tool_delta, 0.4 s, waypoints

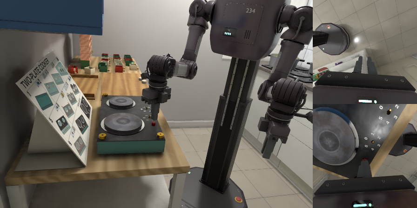R 30 394 783, 0 100 0, 74 0 67, 0. L 389 389 586, 0 100 0, -28 0 -96, 15. Base. Camera 496, 4 40 92, 100 -10 0

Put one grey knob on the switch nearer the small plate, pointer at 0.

R563540496501499507540 L500501501500500500500 B500500500
